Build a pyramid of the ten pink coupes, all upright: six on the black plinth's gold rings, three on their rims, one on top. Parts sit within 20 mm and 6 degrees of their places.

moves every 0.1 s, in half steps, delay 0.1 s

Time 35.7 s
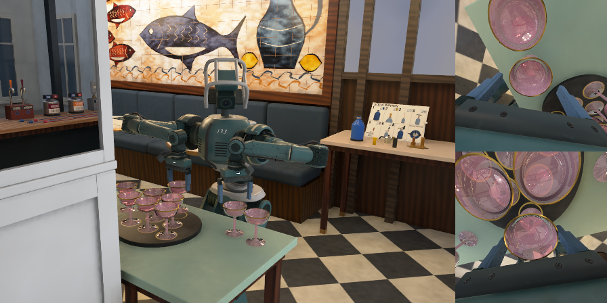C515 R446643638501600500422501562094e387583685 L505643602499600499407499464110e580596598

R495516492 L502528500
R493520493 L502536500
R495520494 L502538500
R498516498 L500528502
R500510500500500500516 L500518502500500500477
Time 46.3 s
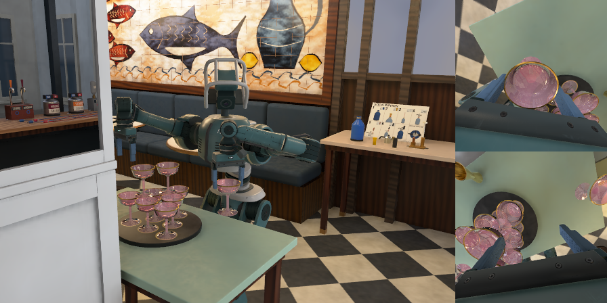C515 R388612638499600499437501578110e375576713 L491623589500600498407500463092e561586589

R413548584502516500500e474528591 L381466519e385458480
R413546584500516500500e481530587 L381466519e382462489
R413546584500516500500 L381466519e383468499
R412546582500516500500 L383466519e388466510
R414546582502516500500 L387470518
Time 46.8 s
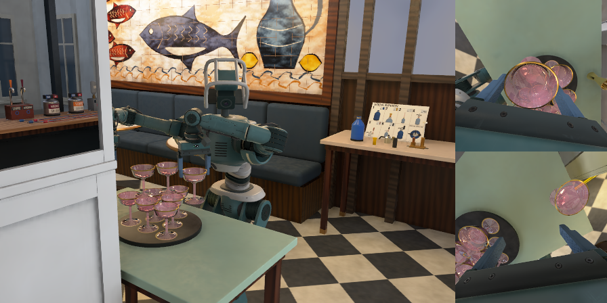C515 R364625660500600499450501586110e370585737 L460614594500600499407500463092e529576587

R420550575502516500500 L395480517
R431554566500516502500 L409492514
R449554548500514502500 L435508509
R469548530500510502500 L460520504
R485534514500506500500 L482522500
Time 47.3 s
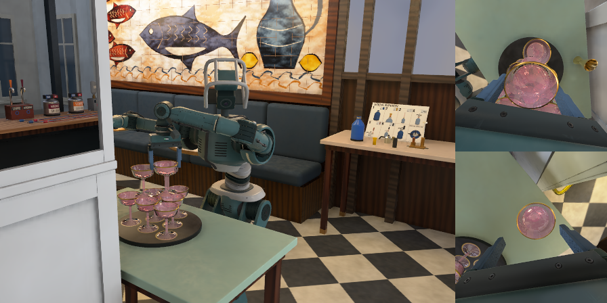C515 R346639677500600499462501592110e370592749 L436611598500600498407500463092e509574592

R496518504 L494514499
R500506502 L500506500
R500502500
hold
hold
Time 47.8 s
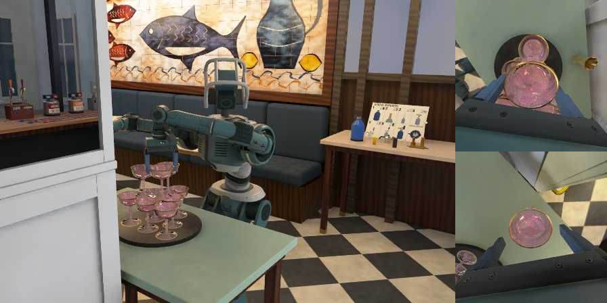C515 R345643678500600499464501593110e370593749 L435614598500600498407499463092e509575592

R500514500 L499508506
R500528498 L497516510
R500538500 L497522508
R500536500 L497522506
R500528500 L498516504
